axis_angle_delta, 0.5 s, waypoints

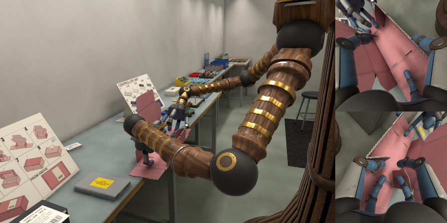R 645 -16 852, -3 80 -60, 99 8 7, 51, tips 0 -35 177, 36 0 178, 0 35 178, -36 0 178. L 617 203 873, 15 -75 -65, -99 -11 -10, 155, tips 0 87 179, 85 0 179, 0 -87 179, -75 0 178. Base. Camera 98 1080 1362, 44 -85 -31, -89 -45 -4

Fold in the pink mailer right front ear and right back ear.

right position: -0.2 1.1 0.0; rotation: -0.02 0.87 -0.49 19.4; gripper: 5.6; thumb: 0.0 -0.2 0.1; index: 0.1 0.0 0.0; middle: 0.0 0.2 0.1; ring: -0.1 0.0 0.0
left position: 0.0 0.0 -1.1; rotation: -0.98 0.14 -0.13 1.4; gripper: 14.0; thumb: 0.0 -0.4 0.0; index: 0.0 0.0 0.0; middle: 0.2 0.5 0.0; ring: -5.6 0.5 -1.5
base: 0.1 0.0 0.0
